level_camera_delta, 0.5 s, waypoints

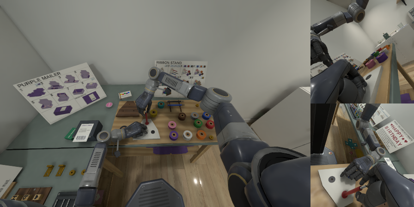R -57 500 387, 0 100 0, -67 0 -74, 7, tips 14 31 124, 15 63 126, 7 43 74, -10 41 66, -21 38 59. L -60 609 312, 60 76 26, -69 65 -31, 0, tips 21 -44 80, 17 -48 124, 6 -44 75, -10 -40 66, -23 -38 59. Base. Camera 638, 0 73 68, 100 0 0

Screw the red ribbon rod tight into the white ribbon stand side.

R500502501500501500493t501507500i501491500m500499500r500500500l501500500 L500511501499500502500t500500500i502512495m500500500r500500500l500500500 B500500500
